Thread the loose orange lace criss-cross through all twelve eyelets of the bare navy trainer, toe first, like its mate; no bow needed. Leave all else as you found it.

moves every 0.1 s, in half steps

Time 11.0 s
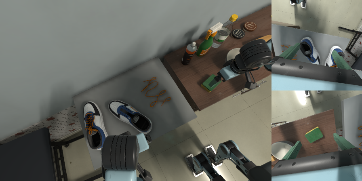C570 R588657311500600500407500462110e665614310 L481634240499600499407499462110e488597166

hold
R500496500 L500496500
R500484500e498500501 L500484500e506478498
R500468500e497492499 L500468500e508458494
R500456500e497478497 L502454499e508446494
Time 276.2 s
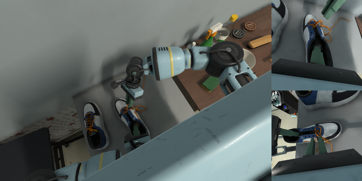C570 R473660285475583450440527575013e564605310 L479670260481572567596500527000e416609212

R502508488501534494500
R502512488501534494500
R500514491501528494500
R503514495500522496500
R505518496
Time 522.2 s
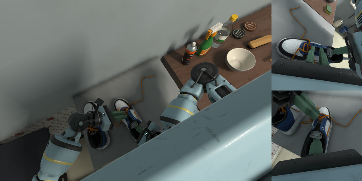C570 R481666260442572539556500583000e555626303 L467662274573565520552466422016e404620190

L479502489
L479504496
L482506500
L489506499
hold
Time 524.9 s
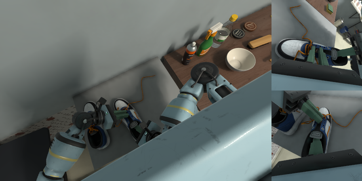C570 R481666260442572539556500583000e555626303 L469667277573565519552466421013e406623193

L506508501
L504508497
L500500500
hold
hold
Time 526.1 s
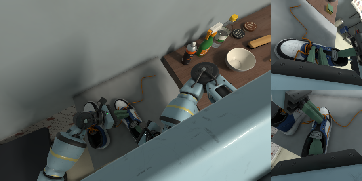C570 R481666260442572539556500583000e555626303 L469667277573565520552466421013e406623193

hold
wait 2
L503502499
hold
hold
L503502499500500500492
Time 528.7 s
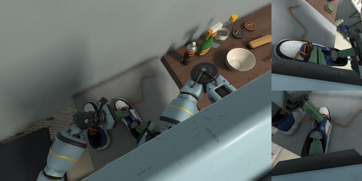C570 R481666260442572539556500583000e555626303 L470667276573566519551467421002e406623193

hold
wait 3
L500498500
hold
R501506498 L497498501497498496500
R505512496 L496496500495496493500
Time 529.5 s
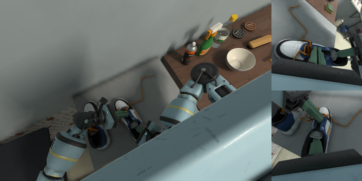C570 R481667260442572539556500583000e556626303 L470667277573566519551466421002e406623193

R505510496 L496494500501494485500
R502504496 L494492499511490479500
L496492500516486472500
L498490504517486471500
R505496494 L502490505513490480500
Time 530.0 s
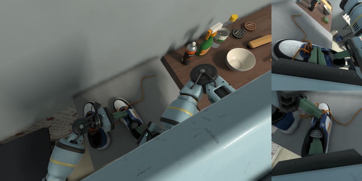C570 R481668259442572539556500583000e556627303 L469665277582548531552463423002e406631185

R513492484e487490500 L505490507
R513492484e484486501 L509490509499500502500
Re491490500 L507490508495504506500
L504490506496504507500
hold
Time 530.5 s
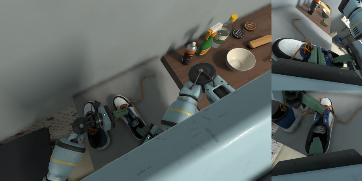C570 R483667257442572539556500583000e553625303 L470663279582548532552463423002e406630187

hold
hold
hold
hold
hold
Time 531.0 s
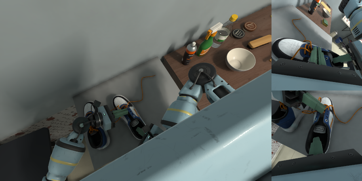C570 R483667257442572539556500583000e553626303 L470663279582549532552463423002e406630187

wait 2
L499502497504498497500
L498504495506498496500
L497506492508498497500
L496504494507498499500
L496506494502500501500
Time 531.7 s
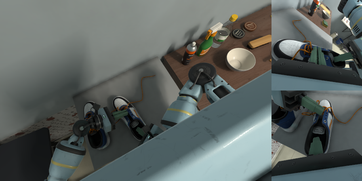C570 R483667257442572539556500583000e553626303 L470664278582546535552466422002e406632184

L496504495497502505500
L498506495491506513500
L500506496487510520500
L502506496485512524500
L504506497486510522500
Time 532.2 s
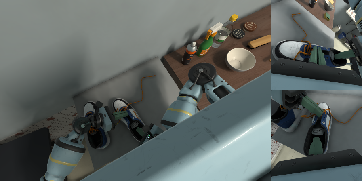C570 R483667257442572539556500583000e553626303 L469666277577559526552467421002e405626188

L503504499490506515500
L504504497494504508500
L503502499
L503502499499500502500
hold
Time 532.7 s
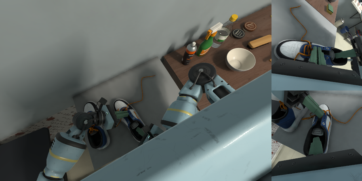C570 R483667257442572539556500583000e553626303 L470667276572566521553467422002e406623192

hold
hold
L500500500
hold
L499500497
L500500500
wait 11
L500500500
L499502497
L497502496
hold
L496502495
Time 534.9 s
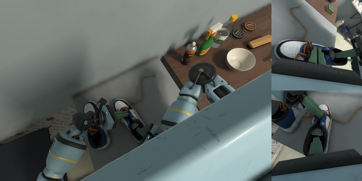C570 R484667257442572539556500583000e553626303 L469667276572566521553467422002e406623192

hold
hold
hold
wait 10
L501500498
L502500496
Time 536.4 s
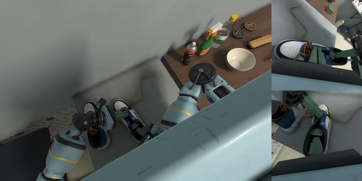C570 R483667257442572539556500583000e553626303 L469667276572566521553467422002e406623191

L503500495
L505498496
L505498496
L503498495
L503496495
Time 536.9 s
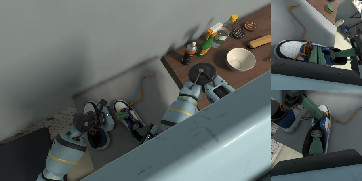C570 R483667257442572539556500583000e553626303 L470667275572566521553467422002e405623191

L502496496
hold
hold
L499500502
L497500505
L497500505
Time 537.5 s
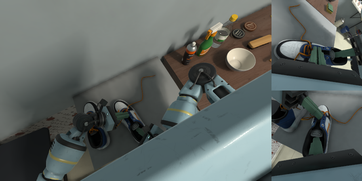C570 R483667257442572539556500583000e553626303 L470667275572566520553467422002e405623191

L497500505
L497500505
L497502505
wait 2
L499502502500500500500
hold
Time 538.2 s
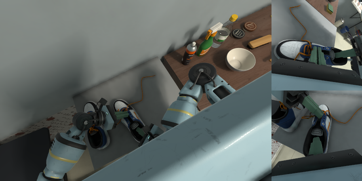C570 R483667257442572539556500583000e553626303 L470667276572566520552467422002e406623192

hold
hold
L499502502500500500509
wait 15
L500500500
hold
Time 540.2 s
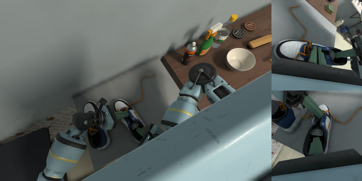C570 R483667257442572539556500583000e553626303 L469667276572566520552467422003e406623192

L501500498
hold
hold
L501500498500500500490
hold
L500500500503498495500
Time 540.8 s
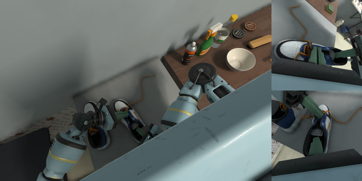C570 R483667257442572539556500583000e553626303 L470667276572566521552467422002e406623192

L498498499506496492500
L498498499507494490500
L497498501508496488500
L497498501508496488500
L497498501510494489500
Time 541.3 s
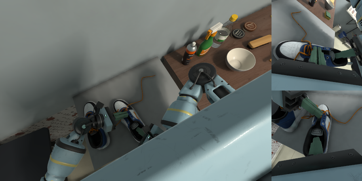C570 R483667257442572539556500583000e553626303 L469667276577558527552467421002e405627187

L497498501509494491500
L498498499507496490500
L498498499
hold
hold
L500498500501500498500
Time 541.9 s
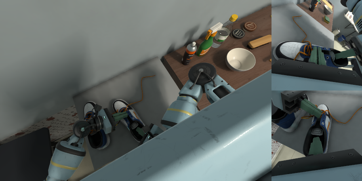C570 R483667257442572539556500583000e553626303 L469666276579552533553468421002e405630184

L500498500500500500500
L502500501495502506500
L503500499489506512500
L504500500486510518500
L504502500485510521500
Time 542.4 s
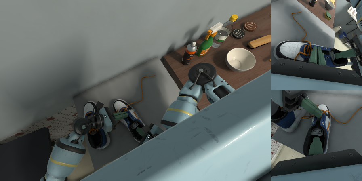C570 R483667257442572539556500583000e553626303 L469666276577558528553467422002e405627188

L503502499483510520500
L503502499483510520500
L503502499485510520500
L503504499486508518500
L503504499487508516500
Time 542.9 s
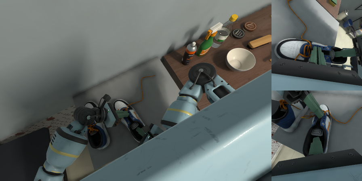C570 R483667257442572539556500583000e553626303 L469667276566574512552466422002e408618198

L504504497488506514500
L504504497494504508500
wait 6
L499502497
hold
L498502495
